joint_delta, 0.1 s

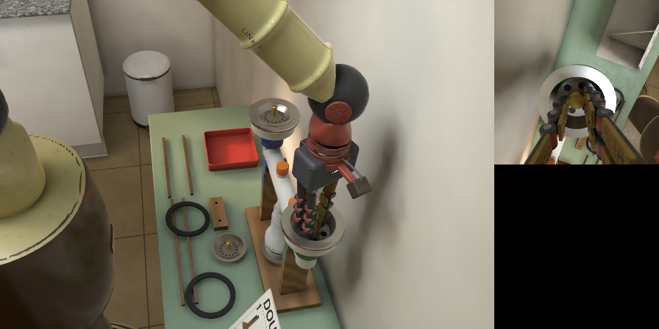R joints 17 14 30 88 0 47 -129, 582 -171 328, 0 0 -100, -93 -37 0, 22. Torso joints 419. Camera 351 -675 1011, 15 69 -71, 98 -19 2

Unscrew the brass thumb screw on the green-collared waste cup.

R500500500501499500326492
